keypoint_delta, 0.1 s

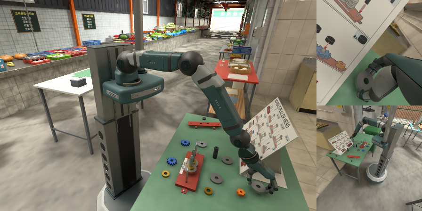R 432 623 512, 0 100 0, 83 0 -56, 49, tips 15 14 124, 24 78 125, 7 79 125. Base. Camera 652, 0 44 90, 100 -1 0

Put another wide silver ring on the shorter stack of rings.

R470479515512501493487501509t501518497i499492499m500492498 B500500500
